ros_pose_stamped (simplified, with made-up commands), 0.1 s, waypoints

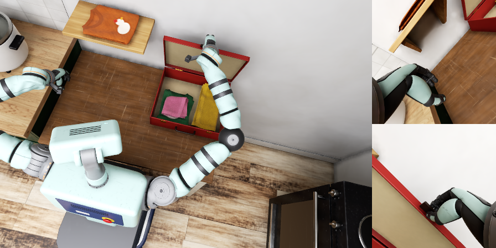R 694 -243 1220, 42 1 -91, 91 2 42, 2, tips 14 34 103, 18 48 105, 3 49 105. L 439 323 1043, 0 0 -100, -100 0 0, 32, tips 13 -17 104, 18 -62 105, 3 -61 105. Base. Camera -31 -221 2036, 40 -2 -92, 23 -96 12
right_pose: {position: {x: 0.6936, y: -0.2432, z: 1.2196}, orientation: {x: 0.682, y: 0.699, z: 0.153, w: 0.150}}
right_gripper: {position: 0.0023}
right_thumb: {thumb_x: 0.0137, thumb_y: 0.0336, thumb_z: 0.1032}
right_index: {index_x: 0.0181, index_y: 0.0481, index_z: 0.1048}
right_middle: {middle_x: 0.0034, middle_y: 0.0489, middle_z: 0.1047}
left_pose: {position: {x: 0.4387, y: 0.3227, z: 1.0427}, orientation: {x: -0.709, y: 0.706, z: 0.000, w: 0.001}}
left_gripper: {position: 0.0318}
left_thumb: {thumb_x: 0.0129, thumb_y: -0.0171, thumb_z: 0.1045}
left_index: {index_x: 0.0178, index_y: -0.0615, index_z: 0.1050}
left_middle: {middle_x: 0.0035, middle_y: -0.0614, middle_z: 0.1050}
base: {forward: 0.0000, left: 0.0000, turn_left: 0.000}

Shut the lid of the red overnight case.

right_pose: {position: {x: 0.6856, y: -0.2442, z: 1.2176}, orientation: {x: 0.683, y: 0.699, z: 0.152, w: 0.147}}
right_gripper: {position: 0.0008}
right_thumb: {thumb_x: 0.0139, thumb_y: 0.0399, thumb_z: 0.1009}
right_index: {index_x: 0.0176, index_y: 0.0426, index_z: 0.1028}
right_middle: {middle_x: 0.0035, middle_y: 0.0466, middle_z: 0.1037}
left_pose: {position: {x: 0.4379, y: 0.3231, z: 1.0427}, orientation: {x: -0.709, y: 0.706, z: -0.001, w: 0.003}}
left_gripper: {position: 0.0320}
left_thumb: {thumb_x: 0.0131, thumb_y: -0.0168, thumb_z: 0.1045}
left_index: {index_x: 0.0177, index_y: -0.0616, index_z: 0.1050}
base: {forward: -0.0004, left: 0.0000, turn_left: 0.000}
